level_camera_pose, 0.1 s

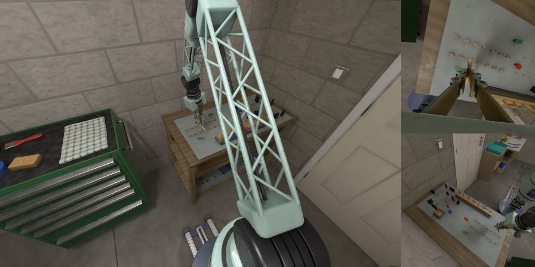R -1 719 846, 16 99 5, 76 -16 63, 9. Base. Camera 860, 0 70 72, 100 0 0
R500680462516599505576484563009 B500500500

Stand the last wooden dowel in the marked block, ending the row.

R508676459507598518575482563000
